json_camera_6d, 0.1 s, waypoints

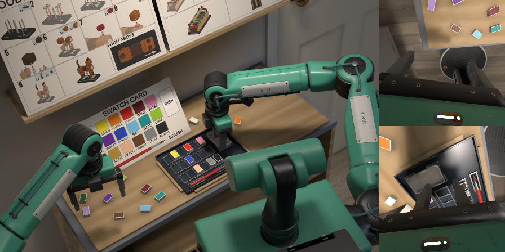R 92 42 1781, 8 72 69, 31 64 -70, 44. L -231 186 1510, 8 72 69, 95 -28 17, 110. Base. Camera 1331, -8 -71 -70
{"right": {"position": [0.092, 0.042, 1.781], "rotation": [0.948, -0.269, 0.170, 0.308, 0.643, -0.702], "gripper": 0.044}, "left": {"position": [-0.231, 0.186, 1.510], "rotation": [-0.316, -0.641, 0.700, 0.945, -0.278, 0.172], "gripper": 0.110}, "base": [0.000, 0.000, 0.000]}

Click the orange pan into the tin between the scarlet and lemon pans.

{"right": {"position": [0.117, 0.011, 1.815], "rotation": [0.985, -0.162, 0.054, 0.151, 0.677, -0.720], "gripper": 0.044}, "left": {"position": [-0.231, 0.186, 1.510], "rotation": [-0.316, -0.643, 0.698, 0.945, -0.276, 0.174], "gripper": 0.110}, "base": [0.000, 0.000, 0.000]}
